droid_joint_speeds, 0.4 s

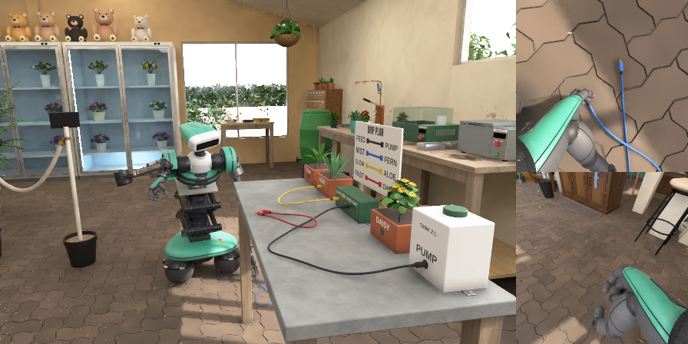R joints 82 76 -38 136 57 -112 140, 536 -317 752, 42 20 -88, 9 -98 -18, 13, tips 17 27 107, 17 67 108, 6 43 75, -10 40 66, -21 39 60. L joints 38 22 -92 30 -19 -23 -80, 317 343 78, 78 7 -62, 61 -30 73, 96, tips 15 36 106, 21 -130 107, 5 -129 108, -12 -129 105, -31 -125 84. Torso joints 11. Base. Camera 2565 -504 1324, -91 35 -21, 36 93 -2

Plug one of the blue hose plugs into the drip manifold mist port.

[0.00, 0.00, 0.00, 0.00, 0.00, 0.00, 0.00, 0.86, 0.000, 0.000, 0.000, 0.000, 0.000, 0.000, 0.000, 0.000, 0.000, 0.000, 0.000, 0.000, 0.000, 0.000, 0.000, 0.02, 0.29, -0.01, 0.53, 0.17, -0.23, -0.18, 0.00, 0.000, 0.000, 0.000, 0.000, 0.000, 0.000, 0.000, -0.002, 0.002, -0.003, -0.006, 0.000, 0.000, 0.000, 0.000, 0.000, 0.000, 0.000, 0.000]
